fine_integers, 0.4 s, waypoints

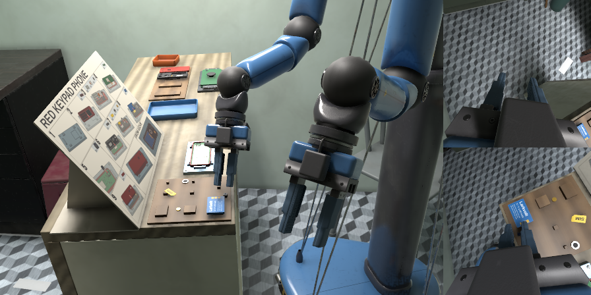R 481 198 51, 26 54 -80, 90 -44 0, 17. L 424 526 171, 43 38 -82, 67 -75 0, 43. Base. Camera 608 967 592, -14 -85 -50, -98 20 -6
48054,19760,5133,-22921,-14293,-7626,1699,42437,52555,17112,-26244,-10003,-8266,4313,0,0,0

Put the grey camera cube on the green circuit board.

48114,19879,2837,-22743,-14489,-7533,1700,42419,52533,17132,-26269,-9993,-8247,4313,-3,-8,-2
